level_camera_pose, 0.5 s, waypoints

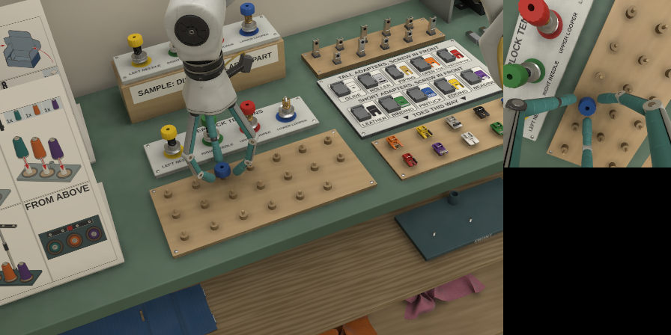R -114 708 724, 0 100 0, 27 0 -96, 37, tips 0 -25 199, 22 12 199, -22 13 200. Base. Camera 732, -6 70 71, 100 9 0
R471677431500600500527500404037t500500500i500500500m500500500 B500500500

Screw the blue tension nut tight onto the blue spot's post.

R471677431500600500527500404025t500506500i494497500m506497500
